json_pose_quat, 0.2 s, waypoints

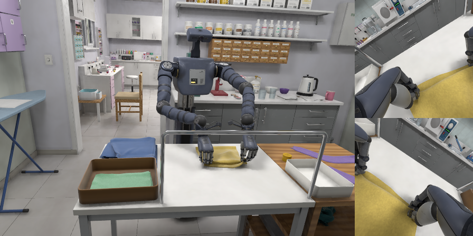R 692 -128 27, 1 14 -99, 99 -15 -2, 0, tips 16 35 124, 22 50 126, 2 48 125, -13 47 122, -28 49 109. L 734 50 40, -2 -14 -99, -98 17 0, 0, tips 16 -39 122, 20 -46 124, 4 -48 126, -13 -47 121, -28 -49 109. Base. Camera 1665 -623 614, -91 28 -31, 28 96 4
{"right": {"position": [0.692, -0.128, 0.027], "rotation": [0.052, -0.758, -0.648, -0.048], "gripper": 0.000, "thumb": [0.016, 0.035, 0.124], "index": [0.022, 0.050, 0.126], "middle": [0.002, 0.048, 0.125], "ring": [-0.013, 0.047, 0.122], "little": [-0.028, 0.049, 0.109]}, "left": {"position": [0.734, 0.050, 0.040], "rotation": [0.055, 0.641, -0.764, 0.047], "gripper": 0.000, "thumb": [0.016, -0.039, 0.122], "index": [0.020, -0.046, 0.124], "middle": [0.004, -0.048, 0.126], "ring": [-0.013, -0.047, 0.121], "little": [-0.028, -0.049, 0.109]}, "base": [0.000, 0.000, 0.000]}

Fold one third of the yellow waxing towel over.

{"right": {"position": [0.692, -0.128, 0.025], "rotation": [0.050, -0.758, -0.648, -0.050], "thumb": [0.015, 0.038, 0.122], "index": [0.021, 0.057, 0.127], "middle": [0.003, 0.059, 0.125], "ring": [-0.014, 0.062, 0.123], "little": [-0.030, 0.065, 0.110]}, "left": {"thumb": [0.019, -0.062, 0.111], "index": [0.019, -0.031, 0.116], "middle": [0.005, -0.038, 0.121]}}
